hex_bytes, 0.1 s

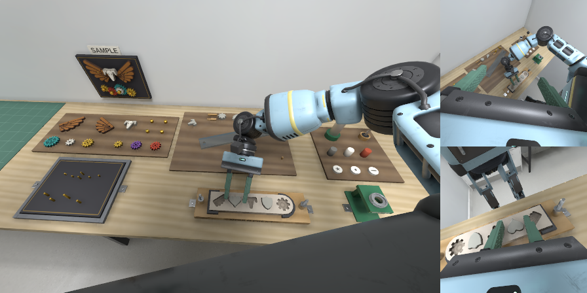R 45 480 206, -19 56 -81, -97 0 23, 42. L -117 6 206, 66 64 41, 53 0 -85, 110. Base. Head -11 51. Camera 534, 0 78 63, 100 0 0

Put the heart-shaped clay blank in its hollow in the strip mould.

89E7FC7958008008009ED800800800800800800000800800800800800
